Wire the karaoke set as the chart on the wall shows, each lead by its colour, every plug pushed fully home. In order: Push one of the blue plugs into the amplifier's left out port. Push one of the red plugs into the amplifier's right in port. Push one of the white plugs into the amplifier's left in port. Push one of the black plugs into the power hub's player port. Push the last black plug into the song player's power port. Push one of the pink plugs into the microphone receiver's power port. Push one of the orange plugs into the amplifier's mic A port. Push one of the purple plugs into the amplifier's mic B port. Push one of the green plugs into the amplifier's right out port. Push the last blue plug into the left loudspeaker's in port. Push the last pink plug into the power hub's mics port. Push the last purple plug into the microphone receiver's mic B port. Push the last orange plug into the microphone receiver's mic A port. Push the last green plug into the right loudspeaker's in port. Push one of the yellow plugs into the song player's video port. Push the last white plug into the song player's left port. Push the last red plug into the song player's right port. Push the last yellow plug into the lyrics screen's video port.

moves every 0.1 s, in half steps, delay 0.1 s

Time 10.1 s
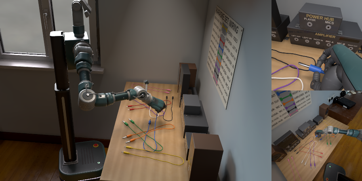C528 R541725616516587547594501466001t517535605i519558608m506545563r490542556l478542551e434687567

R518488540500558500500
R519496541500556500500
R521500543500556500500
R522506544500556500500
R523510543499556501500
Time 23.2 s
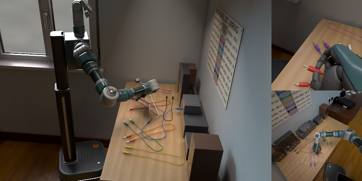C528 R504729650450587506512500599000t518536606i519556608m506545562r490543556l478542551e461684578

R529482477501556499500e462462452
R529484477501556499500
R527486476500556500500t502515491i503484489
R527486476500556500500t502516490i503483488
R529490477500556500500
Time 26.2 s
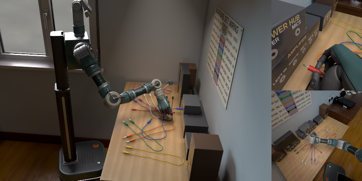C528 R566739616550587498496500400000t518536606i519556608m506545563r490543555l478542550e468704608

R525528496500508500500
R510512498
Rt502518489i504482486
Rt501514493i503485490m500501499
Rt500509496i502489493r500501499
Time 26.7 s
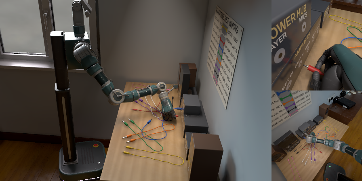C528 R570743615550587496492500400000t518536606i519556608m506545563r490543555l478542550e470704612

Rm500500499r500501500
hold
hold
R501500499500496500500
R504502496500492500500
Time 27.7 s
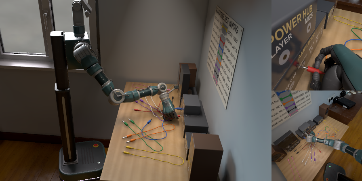C528 R572743614549587499497500400000t517535607i522555608m506545563r490544555l478542550e471703611

R506492500t503511494i499489492
Rt503513493i499487491
Rt504515491i501485489
Rt505517491i504484489
Rt505519489i504482487
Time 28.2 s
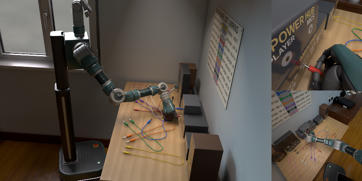C528 R573743614550587499497500400000t517535606i519556608m506545563r490544555l478542550e471703611

Rt505521488i505481485
R496496502
R490496502t504520488
R487498502t504519489
R486500501
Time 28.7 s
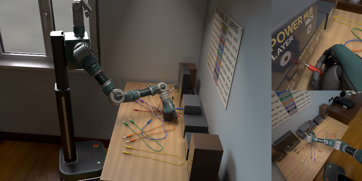C528 R572742614550587499497500400000t519536606i519556608m506545563r490544555l478542550e470703611

hold
hold
hold
R499510501
R499520501
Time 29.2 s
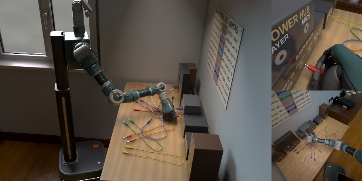C528 R571743614550587499497500400000t519536606i519556608m506545563r490544555l478542550e470704610

R499516501
hold
hold
R496498502
hold
R499498501
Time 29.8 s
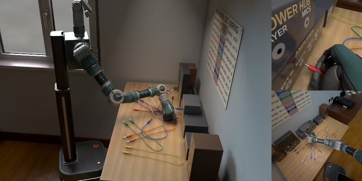C528 R571746614550587499497500400000t519536606i519556608m506545563r490544555l478542550e469704611

R500496503
R503494503
R504494501
R506494500
R504494501
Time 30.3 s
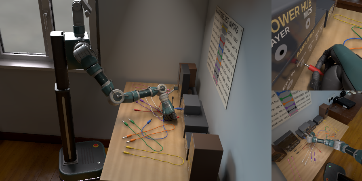C528 R572745614550587499497500400000t519536606i519556608m506545563r490544555l478542550e470703612

R503490500
R501488499
Rt502515492i504483487
hold
R501494501t503517490i505482485
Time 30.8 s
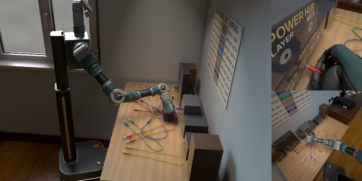C528 R572744614549587499497500400000t518536606i519556608m506545563r490544555l478542550e471703612

Rt503519489i505480484
hold
hold
R501494501
R504492501e508492497
hold
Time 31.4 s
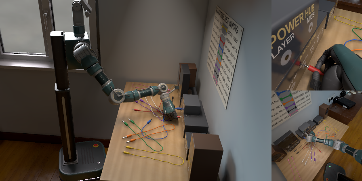C528 R573744614549587499497500400000t518536606i519556608m506545563r490544555l478542550e472703611

hold
hold
R501490501
R500486503
R504488501
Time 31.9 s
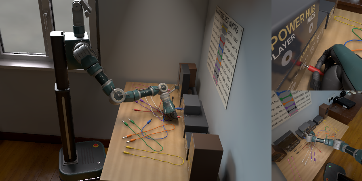C528 R573743614549587498497500400000t518536607i518556608m506545563r490544555l478542550e472702611

R511490502
R516490503
R519490503500500497500
R521492503500500494500
R524492503500498492500
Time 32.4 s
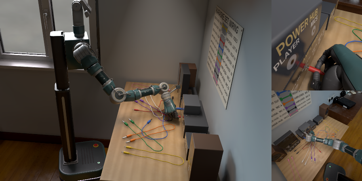C528 R574742614549587498496500400000t516536606i518556609m506545563r490544555l478542550e474701613

R521492503500498492500t505520487i505480485
hold
hold
hold
R504494504
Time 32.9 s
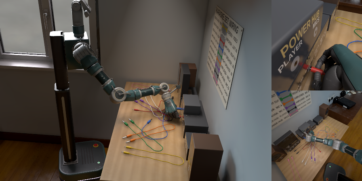C528 R576742614552585498496500400000t515536606i518557609m506545563r490544555l478542550e474701613

R500494506
R503494506
R507494507
R512492505500498497500
R517492505501498496500
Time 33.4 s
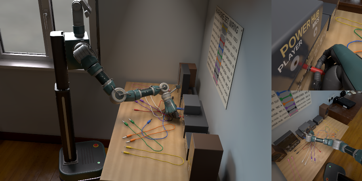C528 R576742614552585498496500400000t515537606i518557609m506545563r490544555l478542550e474702613

R520492505501498493500
R523492504500498492500
R520494505
R517492505
hold
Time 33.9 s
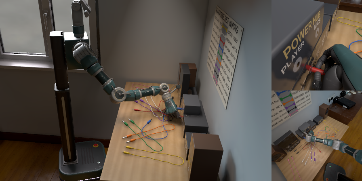C528 R578742614555584498496500400000t515537605i518557609m506545563r490544555l478542550e474701613

hold
R503496503t503510495i503488493
R496498502t501500500i500499500
R497498500t499499500i498500500
R499496501t499498500i495501499
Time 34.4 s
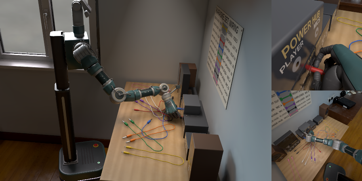C528 R577742614556583498496500400001t516536605i522558610m506545563r490544555l478542550e473702613

R489486503t499498500i499501499
R478472510500496500500t499497501i499502499
R463452529500478500500t500493502i498508498m500499504r500498504l500498503
R450442549500458500500t502496501i499506499m500498507r500499504l500499503e457502437
R444446562499448501500m500498507r500498506l501498506e457496431
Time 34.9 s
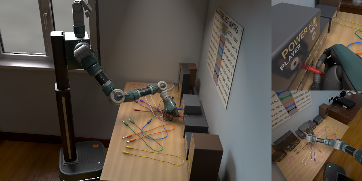C528 R573735618555583504507500400009t514530607i517564608m506544565r490542558l478541552e467703605

R447460571499444501500t502500500m500500506l500499503
R452472580500442503500m500500505r500500503
R453478585500440503500i500499500r500500502l500500502
R453484585499440501500r500500502e478486461
R456488584499442501500t501500499r500500502e485482465
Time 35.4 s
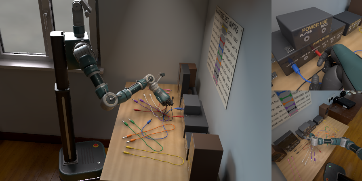C528 R559726638545584530555500416010t517529607i517565608m506543574r490541563l478540557e459701593

R458492586499442501500r500500502l500500502e490484472
R458496589499442501500e495486479
R458500589499442501500r500499501l501500501e501486484
R461502588499442501500e507486490
R462506587500442500500e511486494
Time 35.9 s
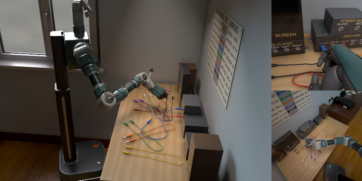C528 R547726661524585546589500455010t518529606i518565608m506543574r490541566l479540559e459698588

R462510587500442500500
R463514585499442501500
R466518585499442501500
R469522582500442500500
R470528578499442499500
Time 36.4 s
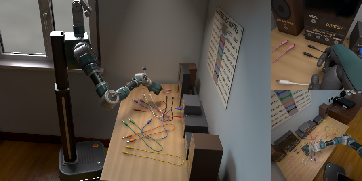C528 R537729683497586551600500505010t518529606i518565608m506543574r490540566l479540559e465696591

R473536572499442499500
R476544565499446499500
R484546548500462500500
R490544529500478500500
R494528513
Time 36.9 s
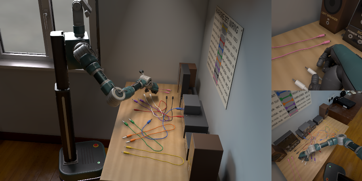C528 R530740699476587544588500547010t518529606i518565608m506543574r490540566l479540559e471696599

hold
hold
hold
R507512504500498500500
R513526506
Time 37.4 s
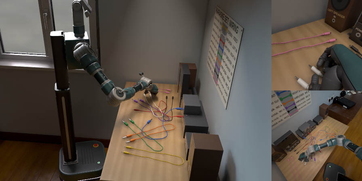C528 R529743700475587544587500549010t518529606i518565608m506543574r490540566l479540559e472696600

R510532507500498500500
R504528504
R499524501
R497520500
R497512500
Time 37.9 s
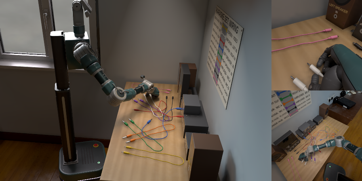C528 R532750700474586543586500550010t518529606i518565608m506543574r490540566l479540559e471698603

R499504501
hold
Ri500501500
Rt499502501i500497500
R497500500t499505500i500495500
R497498500
Rt500504500i501495500
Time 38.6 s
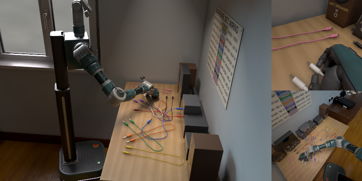C528 R532751700475586543586500550005t518532606i518561608m506543574r490540566l479540559e472698603

Ri501495500
Rt500497500i500499500
Rt500505497i501494496m500500499r500500499l500500499
Rt501514492i502488491m500500497r500500497l500500497
Rt501511494i502490493
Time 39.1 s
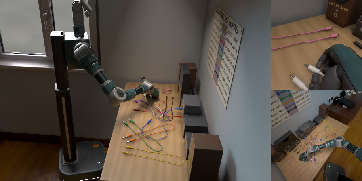C528 R532751700475586543586500550001t517534605i519556607m506543573r490540565l479540559e472698603

Rt501508497i501492497m500500497r500500497l501500498
Rm500500497r500500497l501501498
R497494503m500500497l501501498
R499486501t501509496i502490495m500500497r500500497l500500498
R500466494500506500500m500500497l500500498
